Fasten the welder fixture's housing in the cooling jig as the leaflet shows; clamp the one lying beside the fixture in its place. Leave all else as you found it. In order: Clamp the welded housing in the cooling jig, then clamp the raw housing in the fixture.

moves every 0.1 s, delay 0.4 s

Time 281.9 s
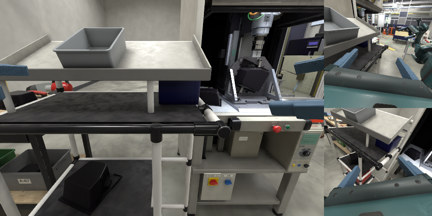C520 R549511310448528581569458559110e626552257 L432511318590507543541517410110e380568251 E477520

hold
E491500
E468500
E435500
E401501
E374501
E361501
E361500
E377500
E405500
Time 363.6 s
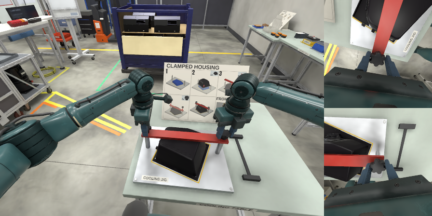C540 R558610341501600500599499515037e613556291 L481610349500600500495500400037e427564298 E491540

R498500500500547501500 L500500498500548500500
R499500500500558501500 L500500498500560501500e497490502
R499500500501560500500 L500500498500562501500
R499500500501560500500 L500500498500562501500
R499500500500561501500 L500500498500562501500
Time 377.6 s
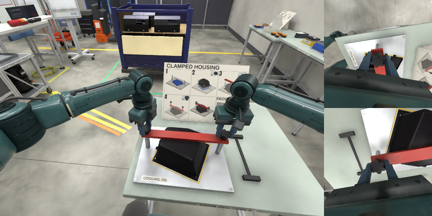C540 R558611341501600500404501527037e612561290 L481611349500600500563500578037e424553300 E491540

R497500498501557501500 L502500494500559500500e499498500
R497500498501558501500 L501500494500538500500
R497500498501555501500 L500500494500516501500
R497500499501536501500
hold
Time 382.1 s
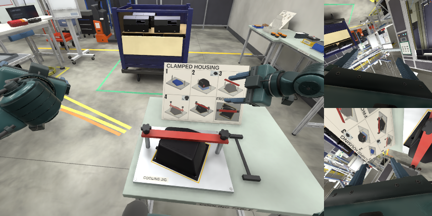C540 R555571361454554570491576436070e628547265 L407547342437514576427456448110e379565266 E491540

R482504493517483482500 L487523488512487477500e531553494
R481503492517484482500e498503505 L489527488511486477500e540555494
R476503489522481478500 L491538486511483471500e553555494
R470503485528477474500 L494551484510480466500e563554493
R467503483530475473500 L501558486507479465500e569546493
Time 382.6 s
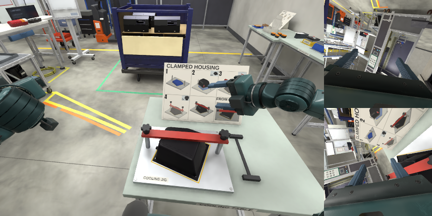C540 R542575357448549570552583481070e626552268 L394556331426528561442520421110e386583261 E491540

R466500481532475473500 L507554489505481469500e569533496
R466497480533476474500 L507533494502489481500e546518498
R469497480531479478500
R481497488519488487500 L500500500
R494499496
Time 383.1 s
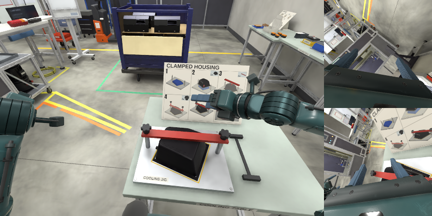C540 R528576350441542569579548539070e624557273 L392579324433560544492553416110e417608257 E491540

R500500500
hold
hold
R500500500500500500500 B498502504
B495506510
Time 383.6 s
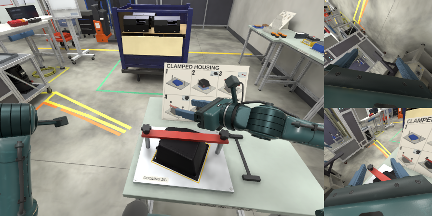C540 R517575343435534567573508567070e622560276 L393585323437566540503554416110e421609257 E491540

B492511517
B489516523
B486519529
B483523535
B481526541
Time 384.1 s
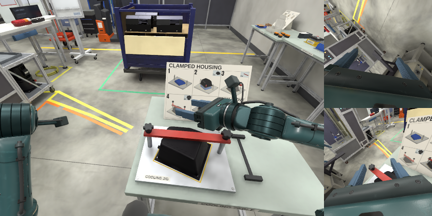C540 R517575343434534567573508567070e621560276 L393585323437566540503554416110e421609257 E491540

B478529546
B476531549
B474533553
B472535556
B471536558
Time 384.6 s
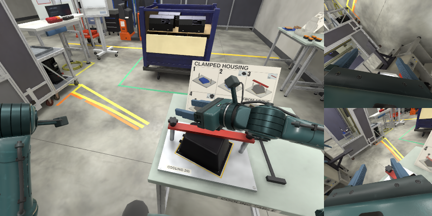C540 R517575343435535567573508567070e622560276 L393585323437566540503554416110e421609257 E491540

B471537559
B471538560
B471537560
B471536559
B472535557
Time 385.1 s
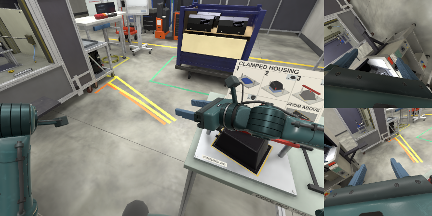C540 R517575343435535567573508567070e622560276 L393585323437566540503554416110e421609257 E491540

B473534554
B475532551
B477530547
B480527543
B482524538
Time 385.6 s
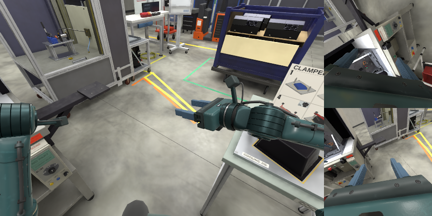C540 R517575343435535567574508567070e622560276 L393585323437566541503554416110e422609257 E491540

B485521532
B488517526
B491513520
B494508513
B497504506
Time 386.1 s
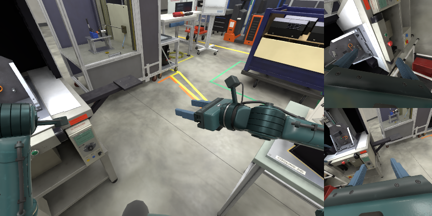C540 R518575344435535567574508567070e622560276 L393585323437566541503554416110e422609257 E491540

B501503503
B507505505
B515510510
B522516515
B528521519
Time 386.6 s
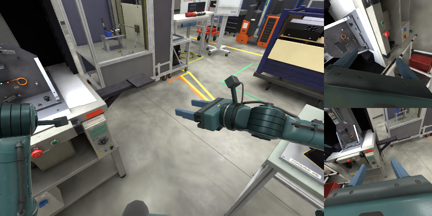C540 R517575344435534567574508567070e621560276 L393585323437566541503554416110e421609257 E491540

B534525524
B539528527
B544532530
B547535533
B550537535
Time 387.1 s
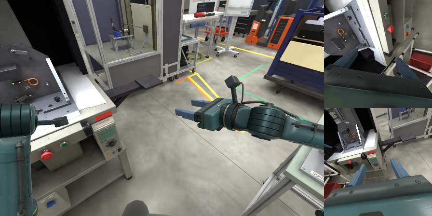C540 R517575344435534567573508567070e621560276 L393585323437566540503554416110e421609257 E491540

B552539537
B554540538
B554540538
B554540537
B552539536
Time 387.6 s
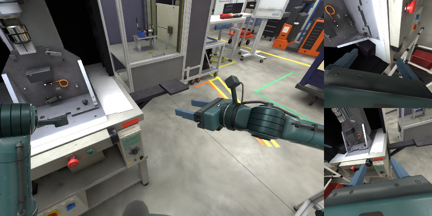C540 R517575343435534567573508567070e621560276 L393585323437566540503554416110e421609257 E491540

B550537535
B547535533
B543532530
B538528527
B533524523
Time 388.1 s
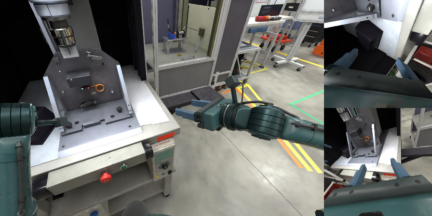C540 R517575343435535567573508567070e622560276 L393585323437566540503554416110e422609257 E491540

B528520519
B521515515
B514510510
B507505505
hold
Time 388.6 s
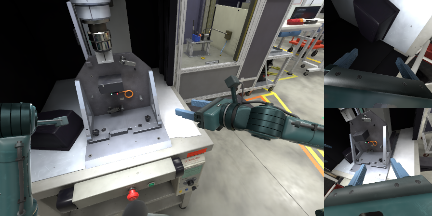C540 R517575343435535567574508567070e622560276 L393585323437566540503554416110e422609257 E491540

hold
hold
hold
L498501503499500500500
L489507514493500498500e511495516
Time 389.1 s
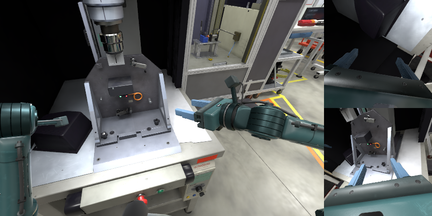C540 R517575343435534567573508567070e621560276 L393585323437566540503554416110e421609257 E491540

L480513527486500496500e521489531
L476517534483501495500e524482539
L475517535482501495500e520477540
L475517534482501495500e514471540
L476516534482501495500e500467537
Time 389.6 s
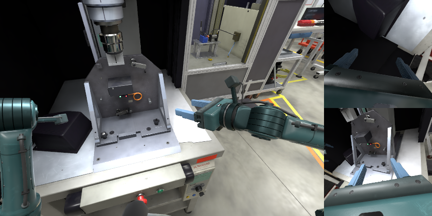C540 R517575343435534567574508567070e622560276 L389588328439572533505545411110e426607264 E491540

L476516534483501496500
L476515533484501496500
L478515528486501496500
L482514523488500497500
L485514519490500498500
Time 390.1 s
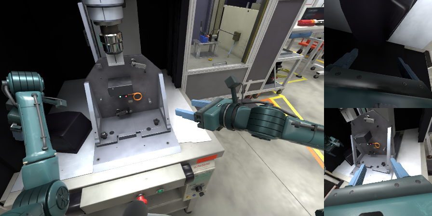C540 R517575343435535567574508567070e622560276 L376597346446584508506514401110e429591283 E491540

L490508512
L496503504499501499500
hold
hold
L497505498
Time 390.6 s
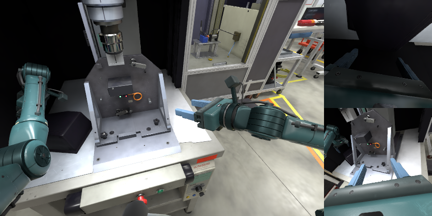C540 R517575343435535567574508567070e622560276 L367604357451587490506492400110e421572294 E491540

L495509496
L495514495
L497517497
L498518499
L498518499
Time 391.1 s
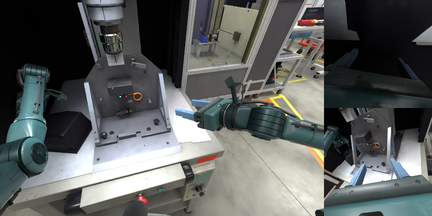C540 R517575343435535567573508567070e622560276 L366605357451587491506493400110e420573293 E491540

L497519498
L498517499
L499510500
hold
hold
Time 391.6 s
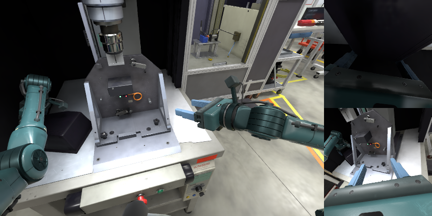C540 R517575343435534567573508567070e622560276 L364615355451587491506493400110e420577291 E491540

L500500500500500500480
hold
hold
hold
L500499499501500501500
L501493496507500502500
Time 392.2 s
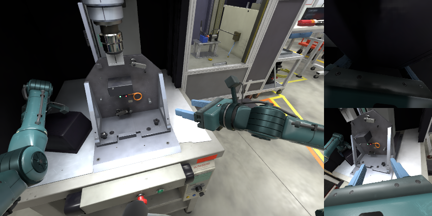C540 R517575343435534567573508567070e622560276 L364617355451587491506493400107e419577291 E491540

L502485492513500504500
L503480489517500505500
L503479488519500506500
L503481487519500506500
L503481486518499505500
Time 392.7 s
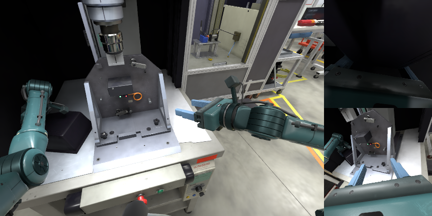C540 R517575343435535567573508567070e622560276 L365616354450587496506499400107e422584287 E491540

L503482485518499506500
L504483485518500506500
L504485483518500505500
L504486482518500505500
L504487481518499505500
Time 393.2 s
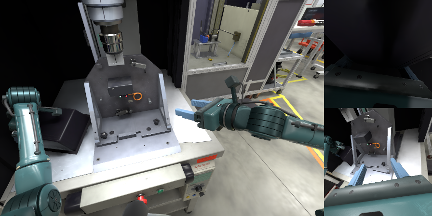C540 R517575343435535567573508567070e622560276 L366605348442578524504532406107e428600274 E491540

L504487481518499505500
L505487481518500505500
L505485482518500503500e511514468
L504479485519501500500
L503472490518502498500
